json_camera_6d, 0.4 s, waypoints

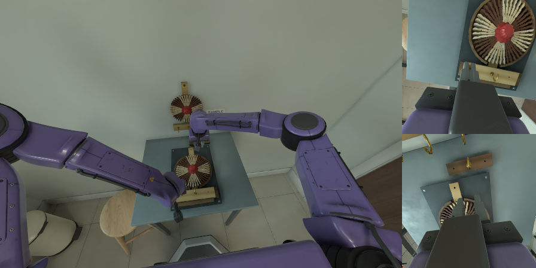R -12 56 723, -3 53 85, 99 -8 8, 26. L -108 233 572, -7 38 92, 99 -11 12, 3. Base. Camera 1461, 0 -68 -73
{"right": {"position": [-0.012, 0.056, 0.723], "rotation": [-0.111, -0.842, 0.528, 0.993, -0.079, 0.083], "gripper": 0.026}, "left": {"position": [-0.108, 0.233, 0.572], "rotation": [-0.148, -0.919, 0.364, 0.987, -0.113, 0.117], "gripper": 0.003}, "base": [0.000, 0.000, 0.000]}

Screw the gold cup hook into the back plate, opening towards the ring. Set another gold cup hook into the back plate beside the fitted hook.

{"right": {"position": [-0.007, 0.010, 0.782], "rotation": [-0.132, -0.875, 0.466, 0.991, -0.101, 0.092], "gripper": 0.026}, "left": {"position": [-0.084, 0.251, 0.573], "rotation": [-0.148, -0.919, 0.367, 0.987, -0.115, 0.111], "gripper": 0.000}, "base": [0.000, 0.000, 0.000]}
